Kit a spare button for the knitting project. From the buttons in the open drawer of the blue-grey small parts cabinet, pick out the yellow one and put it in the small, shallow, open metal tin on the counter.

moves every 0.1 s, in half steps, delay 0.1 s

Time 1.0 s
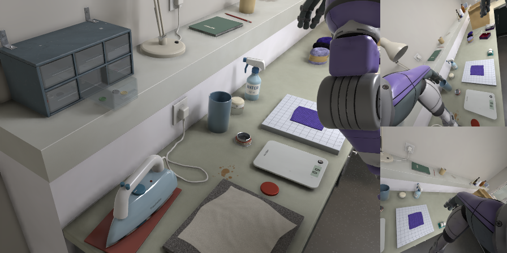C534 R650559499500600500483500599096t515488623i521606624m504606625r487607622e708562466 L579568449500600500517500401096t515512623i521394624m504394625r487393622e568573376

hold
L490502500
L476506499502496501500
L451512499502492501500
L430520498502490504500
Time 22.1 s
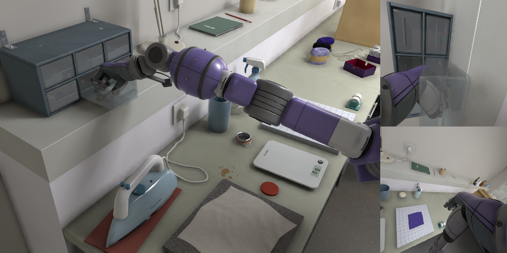C534 R650559499500600500483500599096t515488623i521606624m504606625r487607622e708562466 L439622459437565458562510422000t517460606i519449607m507456568r490459561e547604426

L500498500501502498500t501497498i501503498
L502494501t501498499i501502499
L500492503t500504500i499494500m500500502r500500502
L500494503501500498500t500511502i498486501m500500505r500501505
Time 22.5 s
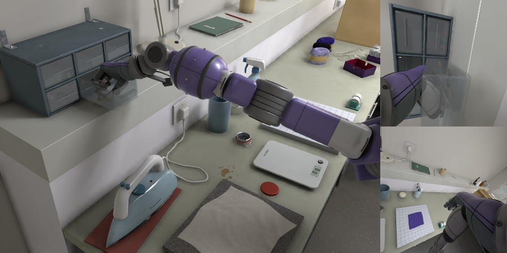C534 R649559499500600500483500599096t515488623i521606624m504606625r487607622e708562466 L439622459437566459561509422000t518460606i520449607m507456568r490459560e547603425

Lt499513502i497483501m500500506r500501505
Lt499511500i498488500m500500502r500501504
Lt500506500m500500502
hold
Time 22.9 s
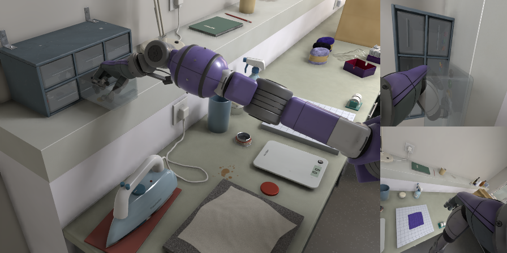C534 R650559499500600500483500599096t515488623i521606624m504606625r487607622e708562466 L439621459438567459561509422013t517473607i517433608m507456573r490460565e548604427

Lt500502500
hold
L500504500
L501508498
L501512496498500499500
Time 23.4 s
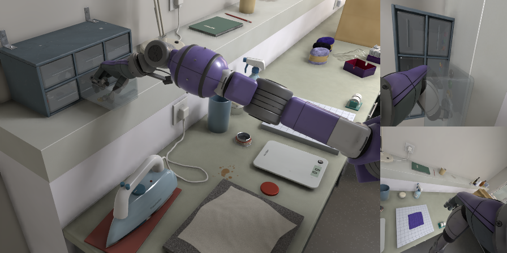C534 R650559499500600500483500599096t515488623i521606624m504606625r487607622e708562466 L439621459438567459562509422017t518476606i517431607m507456574r490460566e548604427

L501514496t499500500
L500512497498500499500
L498508499
hold
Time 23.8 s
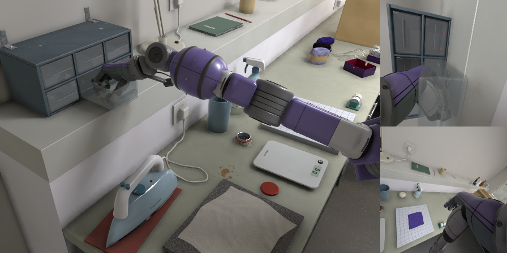C534 R650559499500600500483500599096t515488623i521606624m504606625r487607622e708562466 L440623459438567458562508422016t516475606i517431607m507456574r490460566e547603424

hold
Lt502496500i501505500
hold
hold
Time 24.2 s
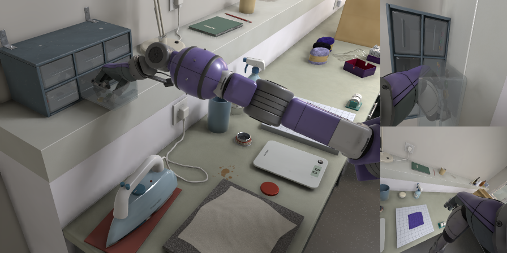C534 R650559499500600500483500599096t515488623i521606624m504606625r487607622e708562466 L440623459439567458562508422014t516474606i518434607m507456574r490460566e547603425

Lt502497501i500505501
hold
Lt502498501i501505500
Li500501499
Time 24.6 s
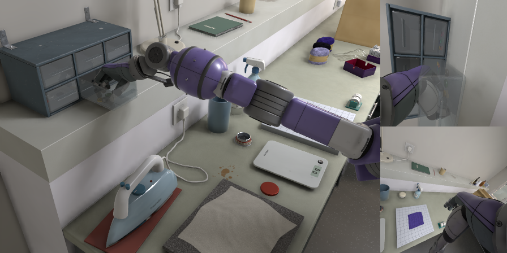C534 R650559499500600500483500599096t515488623i521606624m504606625r487607622e708562466 L440623459438567458562508422008t516471606i518439609m507457574r490460566e547603425

Lt502500499i501503498m500500499r500500499
Lt502498499i501504498m500500497r500500497
Lt502498499
Lt502497499i501506498m500500497r500500497
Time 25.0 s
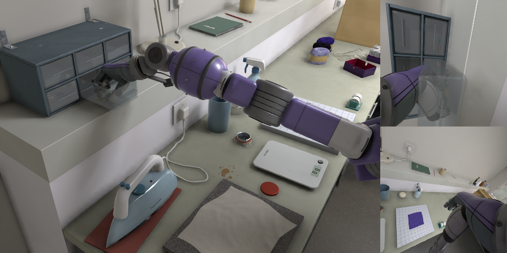C534 R650559499500600500483500599096t515488623i521606624m504606625r487607622e708562466 L440623459438567458562508422008t516470606i518439608m507456572r490460564e547603425

Lm500500497r500500497
Lm500500497
Lm500500497r500500497
hold
L497504500m500500497r500499498
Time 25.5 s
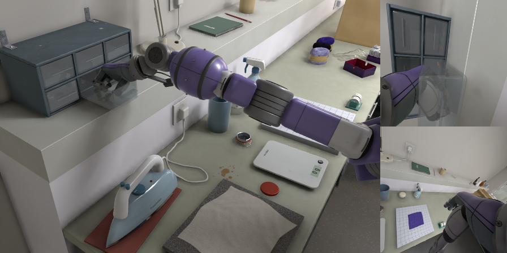C534 R650559499500600500483500599096t515488623i521606624m504606625r487607622e708562466 L440623459438567458562508422007t516470606i518438609m507456568r490460560e547603425

L496496499503498502500
L494490501504498505500
L496482502504498508500t501499498i500505497m500499499r500499499
L500476503502500507500i500504498m500499501r500499500
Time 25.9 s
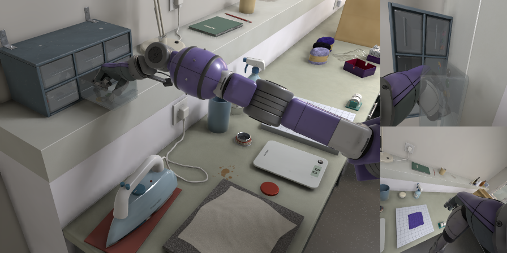C534 R649559499500600500483500599096t515488623i521606624m504606625r487607622e708562466 L439622459438567459562510422007t518470607i518439609m507456565r490459559e547603425

L502472501501502506500t500499499i500503499m500500502r500499501
L502466501501502506500r500500502
L506456499501504506500t500497501i500503501m499501509r500502508
L512446497502504504500t500496501i500503501
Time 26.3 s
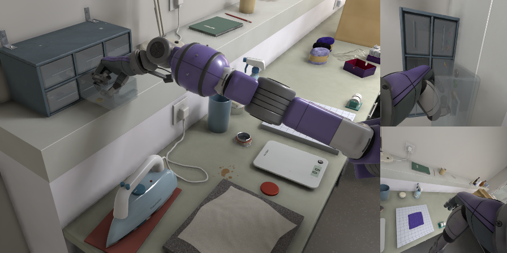C534 R650559499500600500483500599096t515488623i521606624m504606625r487607622e708562466 L439616459435564460561514422003t518468605i519444607m507456566r490458559e547600423

L526442492504504501500i500504501m500500506r500501505
L544452491506502495500t500496500i501504500
L559470491507502490500t500496501
L541488495i500502500
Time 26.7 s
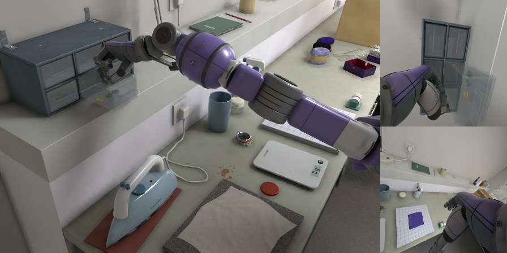C534 R650559499500600500483500599096t515488623i521606624m504606625r487607622e708562466 L444606458433565463559516421000t518464606i519447608m506457574r490460566e548594414

L516500499t500496500
Lt500495500
Lt500499499i501502499
Lt500498498i501503498m500500498r500499498
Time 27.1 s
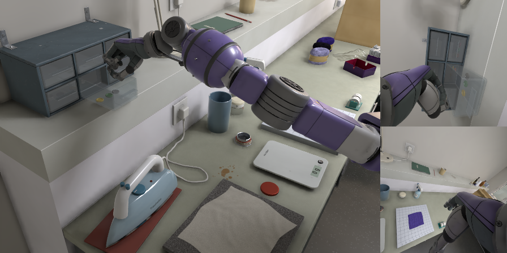C534 R649559499500600500483500599096t515488623i521606624m504606625r487607622e708562466 L449604458435568465559516421000t518460607i519448609m507457574r490460566e548593408

L501498498t500498498m500500497r500500497
Lm500500497r500500497
Lm500500497r500500497
L497500500m500500497
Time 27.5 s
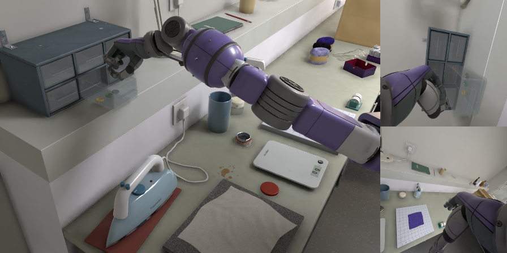C534 R650559499500600500483500599096t515488623i521606624m504606625r487607622e708562466 L450604458435568465559516421000t517460606i520449608m507457572r490460563e548592408

L486506502498498503500r500499498
L470512503495496506500
L456520505492496511500
L448526506492494511500
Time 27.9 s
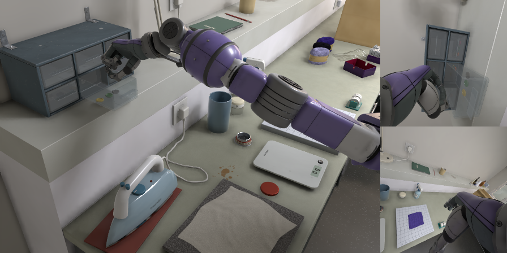C534 R650559499500600500483500599096t515488623i521606624m504606625r487607622e708562466 L447605458434566463560516422000t517460606i520449608m507457569r490459561e548593411

L458536506494494508500
L476548505496496502500
L489550502498498496500
L494548498498498493500
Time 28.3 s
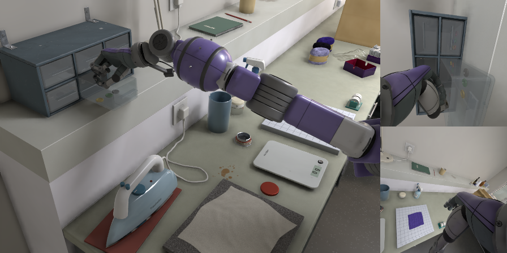C534 R649559499500600500483500599096t515488623i521606624m504606625r487607622e708562466 L439612459433561457562515423000t517460606i520449608m507457569r490459561e548599423

L497538500498500493500t500498499
L500530500500500493500i500502499
L501520498500502493500
L501514496500504493500
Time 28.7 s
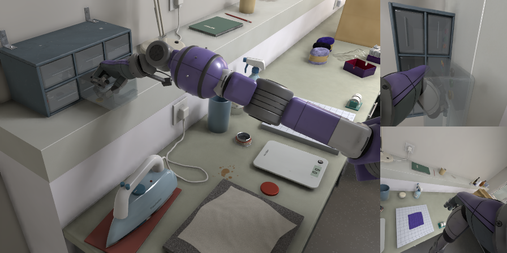C534 R649559499500600500483500599096t515488623i521606624m504606625r487607622e708562466 L438621459436563456563511423000t517460606i520449608m507457569r490459561e547603425

L504508498500504493500
L506506499498504493500i500501499
L506506502496504495500t501497498i501503498m500499499r500500499
L504506505498504496500m500499498r500499498
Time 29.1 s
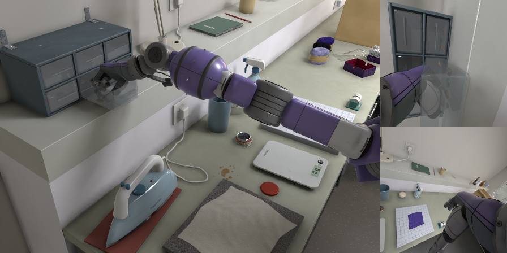C534 R650559499500600500483500599096t515488623i521606624m504606625r487607622e708562466 L439622458438566458562508422000t517460606i519449608m507457569r490459561e547604426

L502502504m500500497r500499498
L500498503500502500500t500496499i500504499m500500498r500499498
L499496502t500499500i499501500m499500500r500501500
L498494499502500501500t500506501i499492501m500500504r500502504
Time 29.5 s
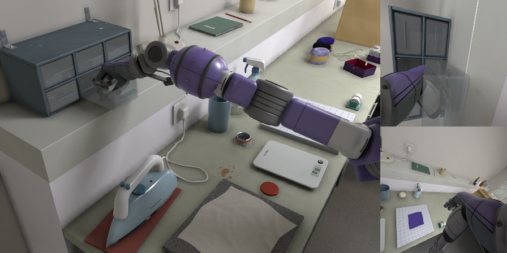C534 R650559499500600500483500599096t515488623i521606624m504606625r487607622e708562466 L440622459438567459560507420000t518460606i520449607m507456566r490458559e547603425

L499496502502500501500t500511501i498485500m500500506r500501506
Lt500512500i498486500m500500503r500501506
Lm500500502
Lm500500502
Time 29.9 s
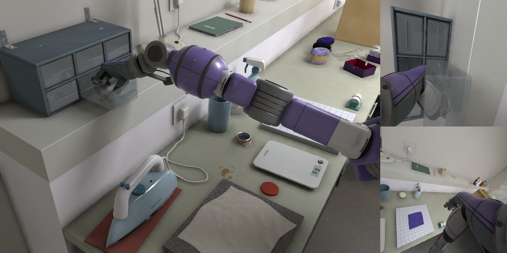C534 R650559499500600500483500599096t515488623i521606624m504606625r487607622e708562466 L439621459437567459560508420008t517469607i518436608m506456571r490459564e547603426

Li500499500m500500504r500500501
Lm500500503
Lt500502500i500498500
L501500498
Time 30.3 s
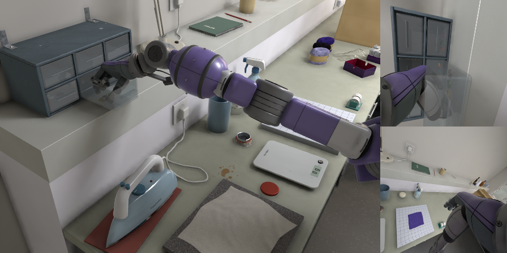C534 R650559499500600500483500599096t515488623i521606624m504606625r487607622e708562466 L439621459437567459560508420013t518473606i517433608m506456574r490460566e547603426

L502500497498500499500
L501504496497500498500t499501500
L500508497t499501500
L500512497500500497500t499502500
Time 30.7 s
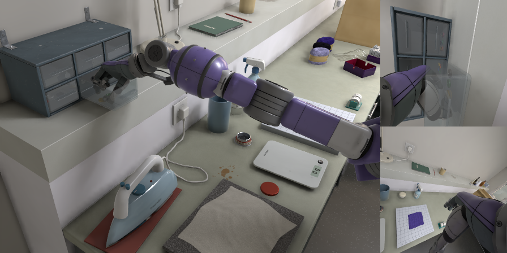C534 R650559499500600500483500599096t515488623i521606624m504606625r487607622e708562466 L440621459438567459560506420015t518474606i517431608m506456574r490460566e547603425

L500512497500500497500
L500510497t499502501
hold
hold
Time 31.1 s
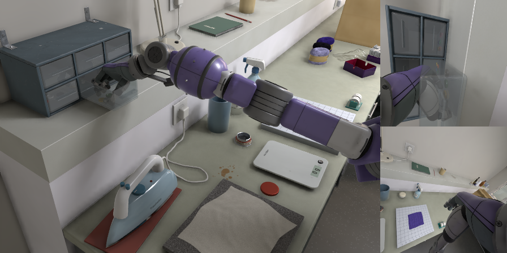C534 R650559499500600500483500599096t515488623i521606624m504606625r487607622e708562466 L440623459439567458560505420016t516475606i517431608m506456574r490460566e547604426

Lt501500501i500502500
Lt501497501i500505500
Lt501496501
Li500505500
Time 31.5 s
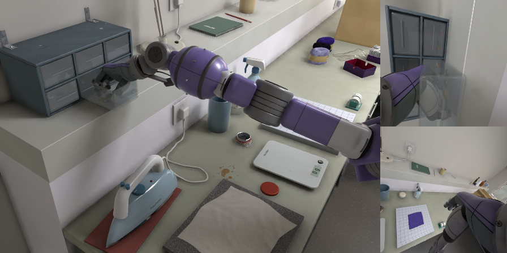C534 R650559499500600500483500599096t515488623i521606624m504606625r487607622e708562466 L440623459439567458560505420013t516473606i517434608m506456574r490460566e547603425

Lt501497500i500505500
Li501505500
Lt502498500i501505500
Lt501501500i500502499
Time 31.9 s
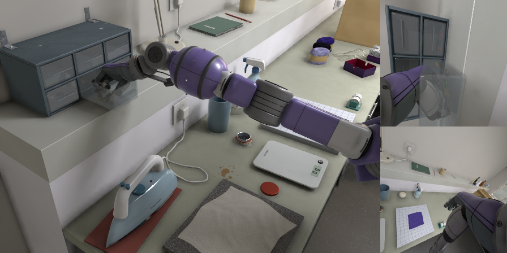C534 R650559499500600500483500599096t515488623i521606624m504606625r487607622e708562466 L440623459439567458560505420008t516471606i518439608m506456574r490460566e547603425

Lt501498499i500503498m500500497r500500498
Lr500500497
Lt502496499i501505498m500500497
Lm500500497r500500497
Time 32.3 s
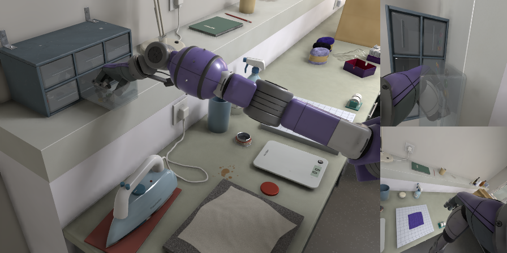C534 R650559499500600500483500599096t515488623i521606624m504606625r487607622e708562466 L440623459439567458560505420008t516470606i518438608m506456571r490460563e547603425

hold
Lm500500497r500500497
hold
Lm500500497r500499497
L498504499
L498502499m500500497
L498500499m500499498r500499499
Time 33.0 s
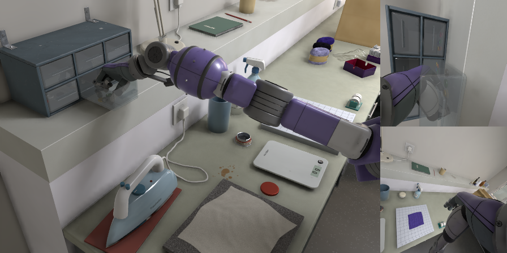C534 R650559499500600500483500599096t515488623i521606624m504606625r487607622e708562466 L440623459439567458560505420007t516469606i518438608m507456566r490459559e547603425

L498498499
hold
L497496500
L497494500502500501500
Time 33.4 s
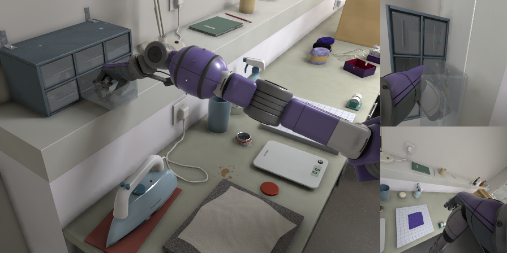C534 R649559499500600500483500599096t515488623i521606624m504606625r487607622e708562466 L440623459439567458560505420008t517469607i518438609m507455564r490458558e547604426

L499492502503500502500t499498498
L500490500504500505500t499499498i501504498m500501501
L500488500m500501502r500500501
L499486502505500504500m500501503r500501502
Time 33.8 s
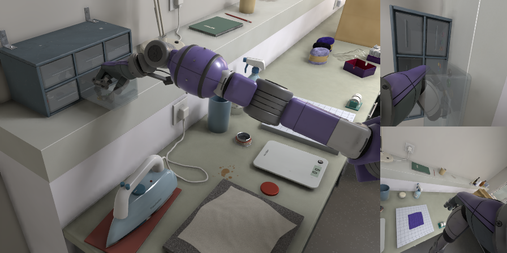C534 R650559499500600500483500599096t515488623i521606624m504606625r487607622e708562466 L440621459438567459560507421008t518470607i518438608m507455565r490458558e547603425

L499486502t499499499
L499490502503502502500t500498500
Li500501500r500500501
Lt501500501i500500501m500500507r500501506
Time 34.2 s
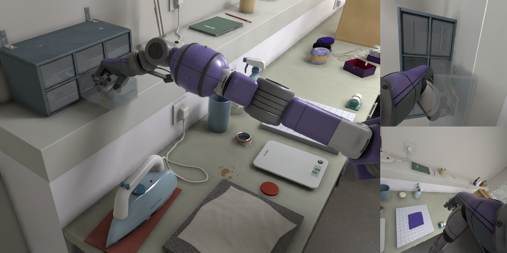C534 R650559499500600500483500599096t515488623i521606624m504606625r487607622e708562466 L439619459437567460560510421004t517469605i519442607m507456567r490459559e547602424

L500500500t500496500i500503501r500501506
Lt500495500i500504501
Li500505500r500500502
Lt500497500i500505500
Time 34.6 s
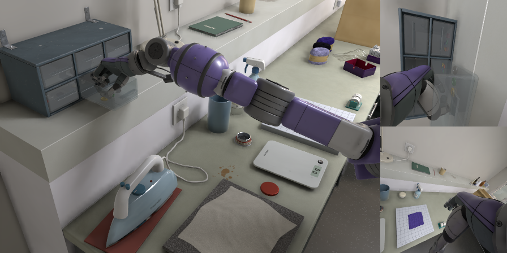C534 R650559499500600500483500599096t515488623i521606624m504606625r487607622e708562466 L439618459436566461560510420000t517465606i519445608m507457574r490460565e547602424

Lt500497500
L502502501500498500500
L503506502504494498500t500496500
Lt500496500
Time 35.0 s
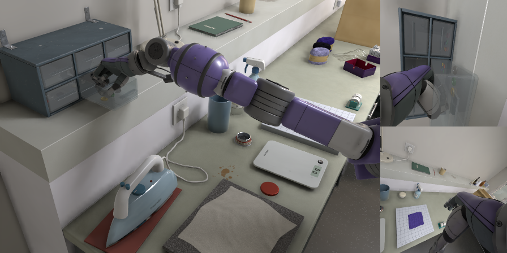C534 R650559499500600500483500599096t515488623i521606624m504606625r487607622e708562466 L439619459436566461560510421000t517462606i519449608m507457574r490460566e547602423

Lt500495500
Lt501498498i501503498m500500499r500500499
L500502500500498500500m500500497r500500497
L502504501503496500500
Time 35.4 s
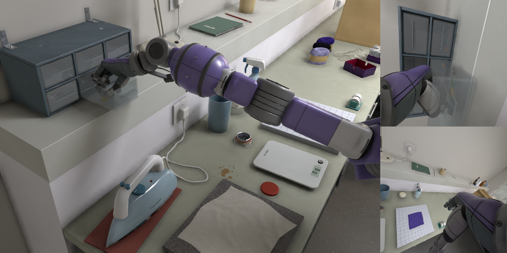C534 R650559499500600500483500599096t515488623i521606624m504606625r487607622e708562466 L440619459438568460562511422000t517460607i519448608m507456574r490460566e547602424

L502508504507494498500t500498499m500500497r500500497
L502510504507492498500m500500497r500499498
L503512502507492498500r500499498
L503512502505494496500
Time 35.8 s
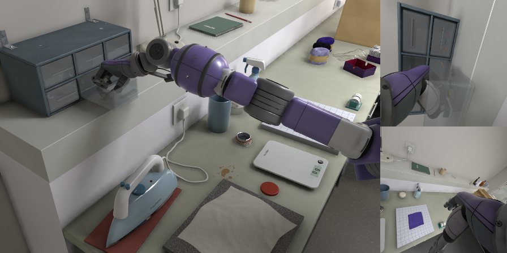C534 R650559499500600500483500599096t515488623i521606624m504606625r487607622e708562466 L440621460441570460566513426000t517460606i520449608m507456570r490459562e547602425

L501510498501498496500m500500499r500500499
L500506497494504498500i500502499
L494506495490508500500
L492506491486510502500
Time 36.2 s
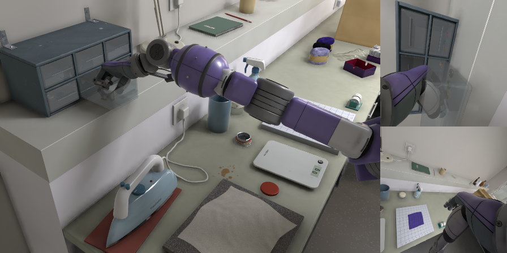C534 R650559499500600500483500599096t515488623i521606624m504606625r487607622e708562466 L441622460442571460566512425000t517460606i520449607m507456568r490459561e547603426

L493506492488510503500t501496498i501503498r500500499
L495506494492506501500i501504498m500499498r500499498
L495504496494504501500
L497500498i500504499m500500497r500499498
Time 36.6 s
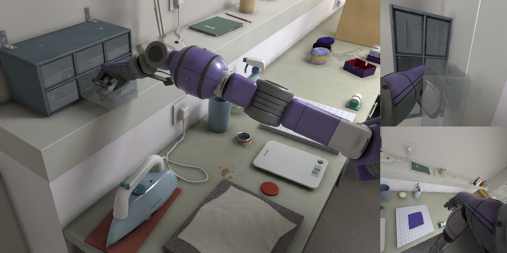C534 R650559499500600500483500599096t515488623i521606624m504606625r487607622e708562466 L440622459439567458562508422000t518460606i520449607m507456567r490458559e547603425

L498496499500502500500m500500498
L499496502
L500494503t500497498i500502498
Lt500503500i499496500m500500502r500501502
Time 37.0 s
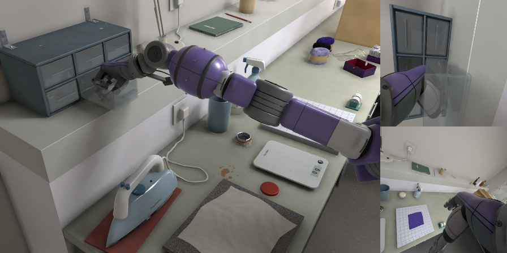C534 R649559499500600500483500599096t515488623i521606624m504606625r487607622e708562466 L439622459438567459561507421000t518460606i519449608m507456565r490458558e547603426

Lt500510500i498487500m500499504r500501505
Lt500513501i498483500m500501504r500501506
Lt500512502m500500503r500501506
Lt500507501m499501505
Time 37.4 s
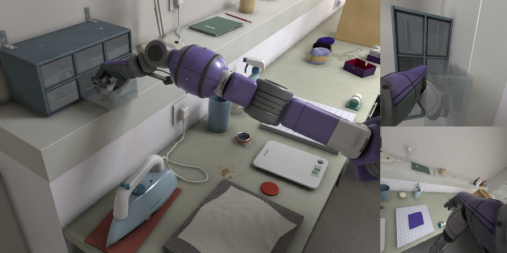C534 R649559499500600500483500599096t515488623i521606624m504606625r487607622e708562466 L439621459438567459561507421010t517470606i518435607m507456569r490459563e547603426

Lm499500505
Lt499502499
hold
Lt499501499
hold
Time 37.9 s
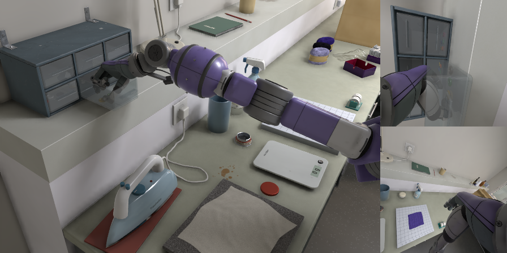C534 R650559499500600500483500599096t515488623i521606624m504606625r487607622e708562466 L440621459438567459561507421016t518475606i517431607m506456574r490460566e547603426

Lt499501500
hold
L500502500500502500500
L502506501501506496500
L502508501502506494500
L500512500501504496500
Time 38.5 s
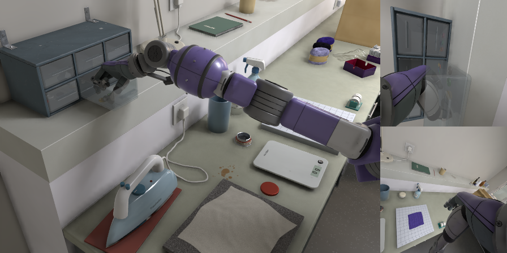C534 R650559499500600500483500599096t515488623i521606624m504606625r487607622e708562466 L440622459438568460559506420016t517475606i517431607m506456574r490460566e547603426

L500512500
hold
L500504497t500500501
hold
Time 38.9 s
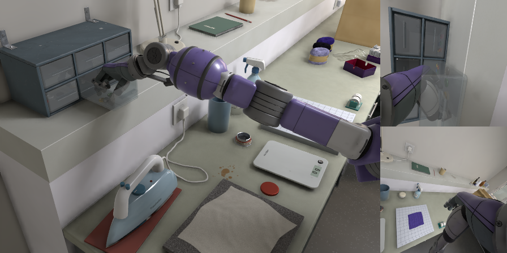C534 R650559499500600500483500599096t515488623i521606624m504606625r487607622e708562466 L440623459439569461558506419016t516475606i517431607m506456574r490460566e547604426

Lt501497501i500504501
Lt501496500i500505500
Lt502496500
Li501505499
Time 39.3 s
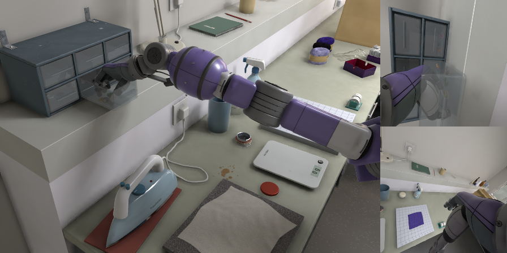C534 R650559499500600500483500599096t515488623i521606624m504606625r487607622e708562466 L440623459439569461558506419012t516472606i517435608m506456574r490460566e547604425

Li501505500
Lt501498500i500505500
Li500502500
Lt501500500i500502499m500500499r500500499
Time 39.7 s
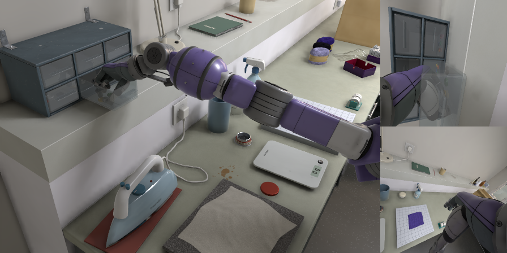C534 R650559499500600500483500599096t515488623i521606624m504606625r487607622e708562466 L440623459439569461558506419008t516470606i518438608m506456574r490460566e547604425

Lm500500497r500500497
hold
Lm500500497r500500497
Lm500500497r500499498
hold
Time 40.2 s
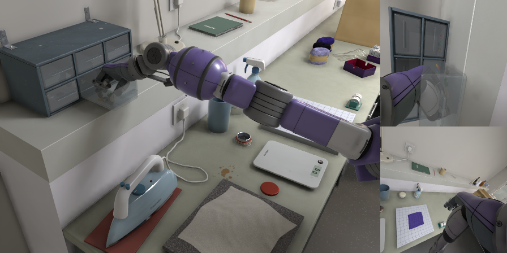C534 R650559499500600500483500599096t515488623i521606624m504606625r487607622e708562466 L440623459439569461558506419008t516470606i518438608m506456571r490460563e547604425

hold
L498500499
L498498499
L499496502t501498500i500503499r500500499
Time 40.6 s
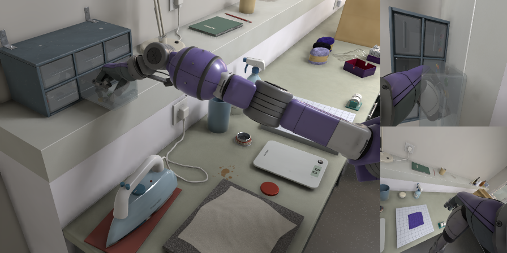C534 R650559499500600500483500599096t515488623i521606624m504606625r487607622e708562466 L440623459439569461558506419008t517471606i518438608m506456568r490459562e547604425

L499494502
L499492502502500501500
L499490502502500504500
L500488500504500505500
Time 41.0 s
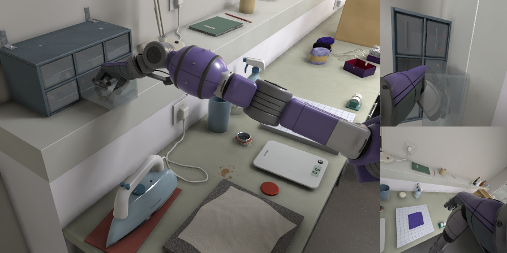C534 R650559499500600500483500599096t515488623i521606624m504606625r487607622e708562466 L440622459438569461558507419008t518470607i518438608m506456568r490459561e547604427

L500486500
L499484502505498504500
L499486504
hold
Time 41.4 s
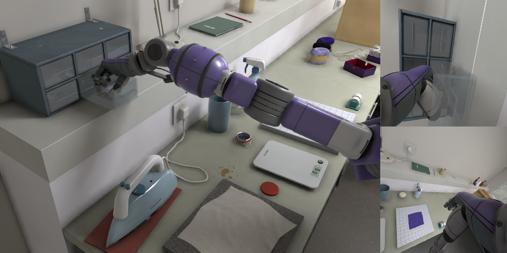C534 R650559499500600500483500599096t515488623i521606624m504606625r487607622e708562466 L440619460437568463559510420008t518470607i518438608m506456568r490459561e547602424

L500498500
hold
hold
L500486500499502504500
L502470501501502508500
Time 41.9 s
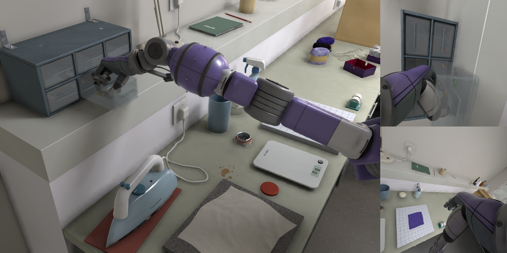C534 R650559499500600500483500599096t515488623i521606624m504606625r487607622e708562466 L440618460437568463559511420008t518470607i518438608m506456568r490459561e547602425

L504456498502502507500
L508452496504502505500
L520452497503502502500
L532458497506502499500
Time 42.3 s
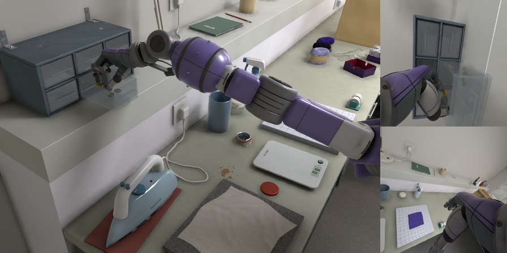C534 R650559499500600500483500599096t515488623i521606624m504606625r487607622e708562466 L440610459433565464557514419008t518470607i518438608m506456568r490459561e548598421

L553470492508502493500
L573484489510500487500
L588490488510500483500
L593494489510500480500
